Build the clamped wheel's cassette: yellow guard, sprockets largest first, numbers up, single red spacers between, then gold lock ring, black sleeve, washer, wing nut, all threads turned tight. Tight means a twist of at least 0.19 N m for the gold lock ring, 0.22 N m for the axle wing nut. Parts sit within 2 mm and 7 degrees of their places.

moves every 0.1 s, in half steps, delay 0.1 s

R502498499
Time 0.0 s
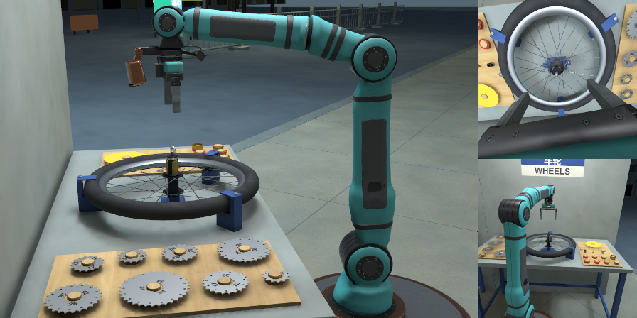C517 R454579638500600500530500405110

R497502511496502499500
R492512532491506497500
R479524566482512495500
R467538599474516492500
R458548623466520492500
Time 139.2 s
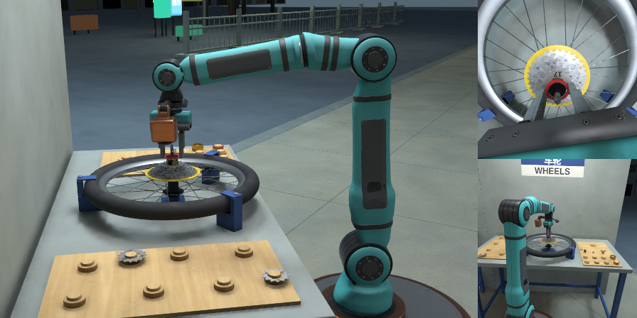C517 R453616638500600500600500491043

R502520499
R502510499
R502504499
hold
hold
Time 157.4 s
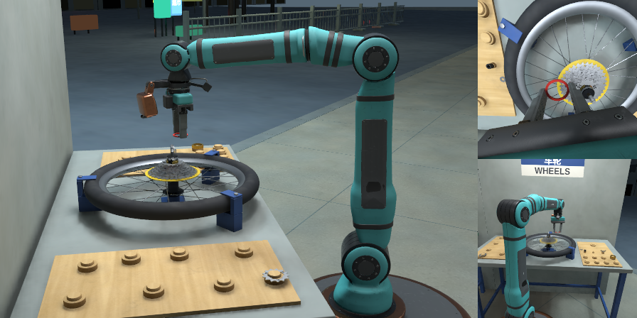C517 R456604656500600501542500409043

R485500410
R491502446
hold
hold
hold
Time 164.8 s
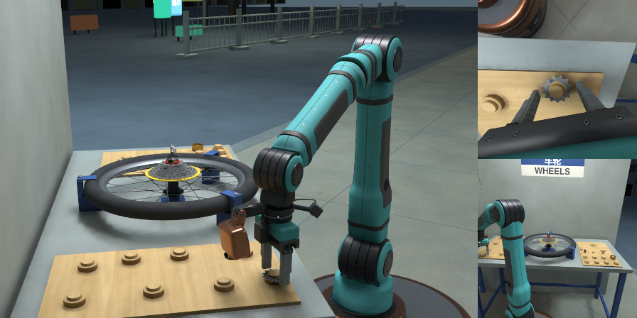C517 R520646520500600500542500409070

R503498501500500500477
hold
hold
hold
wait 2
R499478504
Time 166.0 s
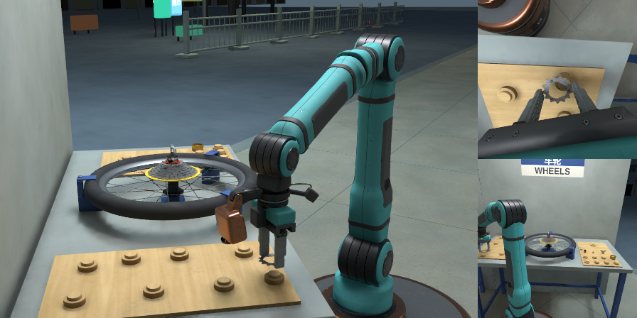C517 R517638526500600500545500410055

R426444634500484500500
R423448639500484500500
R422448641501484502500
R422448641503484501500
R422448641503482501500
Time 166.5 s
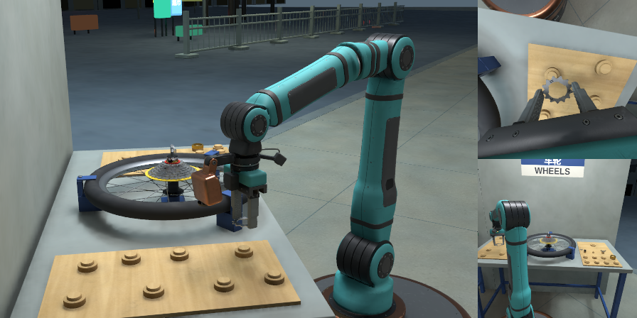C517 R502627551500600499554499416055

R422450641503482501500
R422448641501482502500
R422448641501482502500
R420448640502482499500
R420450640502482499500
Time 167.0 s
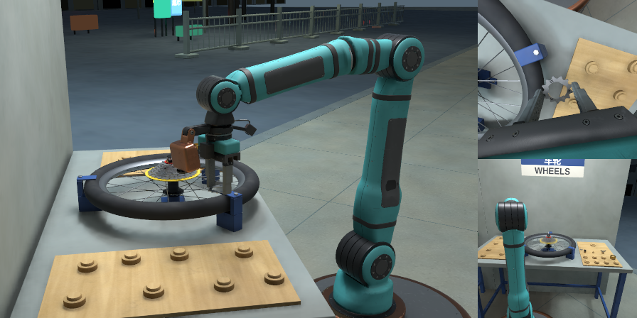C517 R487617579500600499564499423055

R420450640503482501500
R420450642503484501500
R422448641503484501500
R420450642503484501500
R422454641502482499500
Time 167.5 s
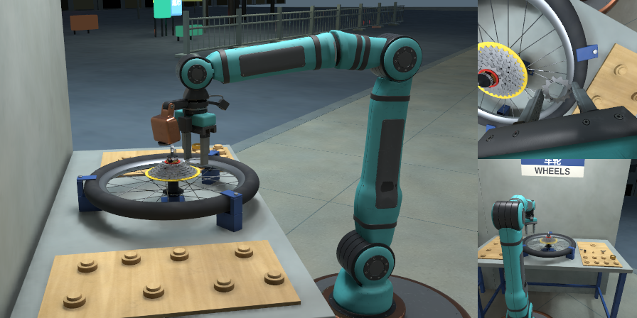C517 R471607606500600499572499431055

R421460639502482499500
R425476632502484499500
R432494619503486501500
R448510593503488501500
R465516566
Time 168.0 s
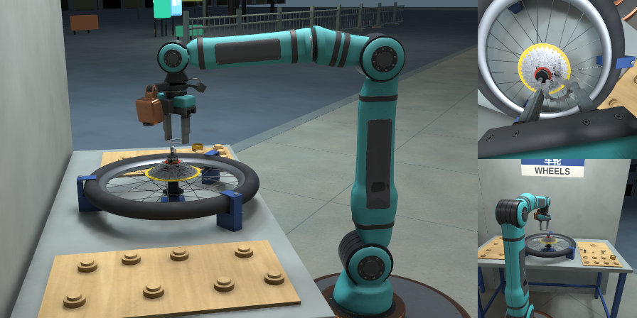C517 R456602632500600500579499439055

R480512536501494502500
R491506518
R497502505
R501500502500500500500
hold
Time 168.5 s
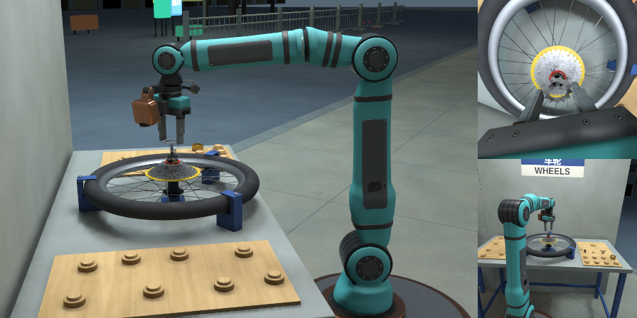C517 R453604638500600500581500442055

R502498499
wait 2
R503498497
hold
R503496497
R503496497
hold
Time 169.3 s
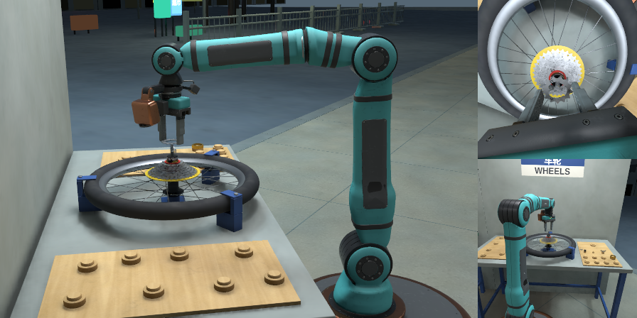C517 R453604638500600500581500442055

hold
hold
R503512501
R503528501
R503546501500498500500
R502556499
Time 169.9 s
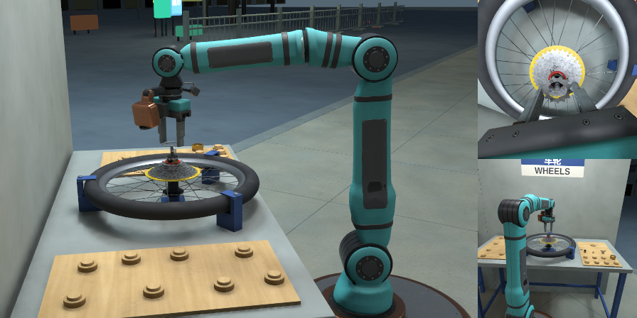C517 R453607638500600500581500442055

R502556499
R502548499
R504538499
R504526499
hold
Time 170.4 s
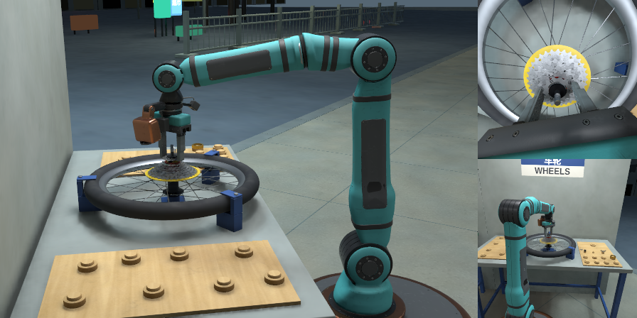C517 R453617638500600500582500442055

R502506499
hold
hold
hold
hold
R502496499500500500513
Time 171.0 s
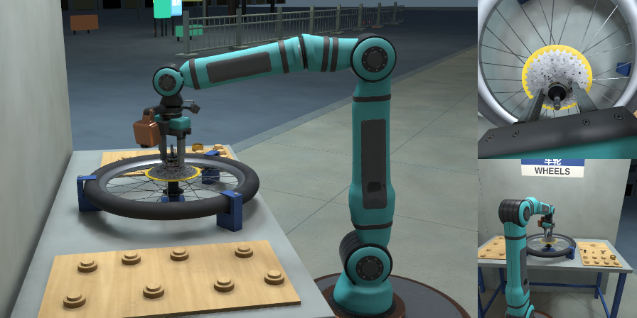C517 R453618638500600500582500442055

hold
hold
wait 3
R504480511
R505460528500498500500
R506444563500494500500
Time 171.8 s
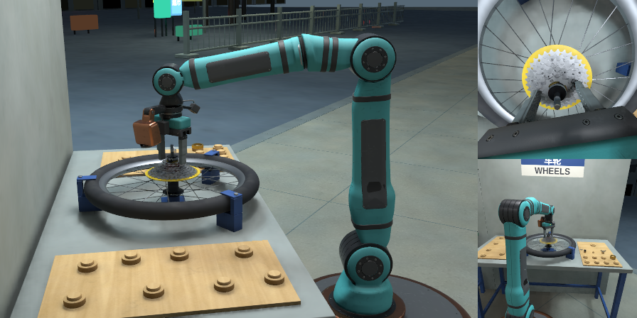C517 R453618638500600500582500442068

R507444599500490500500
R507464632500486500500
R510488652500484500489
R512512665500482500500
R512524671503480501500
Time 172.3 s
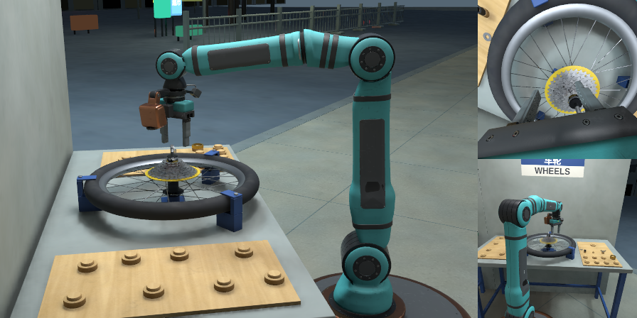C517 R454610657500600499585499448061

R512532673503480501500
R512534673503480501500
R513536675502482499500
R513538675502482499500
R513540675502482499500
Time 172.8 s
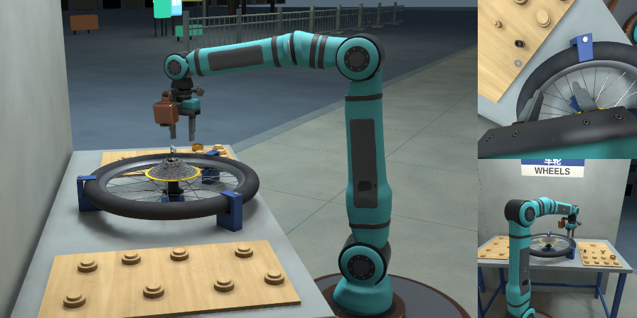C517 R456616691500600499591500460057

R512540673502480499500
R512540673502480499500
R512538673502480499500
R512540673502482499500
R510540673503482501500
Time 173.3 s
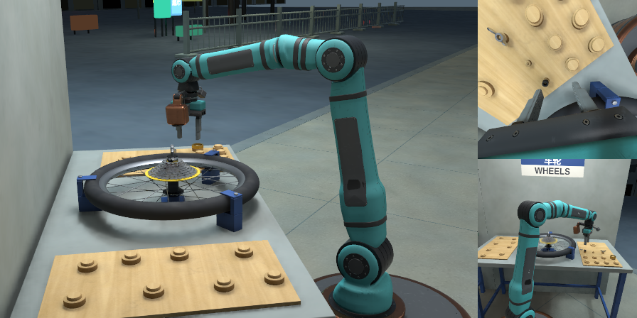C517 R458624725500600499596500472057

R510540673503482501500
R512540671502482499500
R511540669502482499500
R510538659502482499500
R509530630502486499500
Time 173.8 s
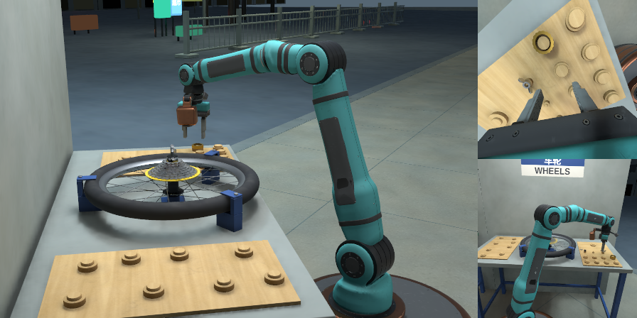C517 R460632759500600499599500484057

R508522594502488499500
R505512553
R504504524
hold
hold
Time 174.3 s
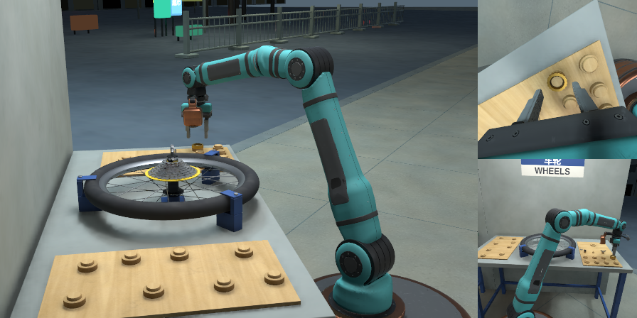C517 R461636778500600499600500492057

hold
hold
R502508499
R502522499
R502536499
R502542499
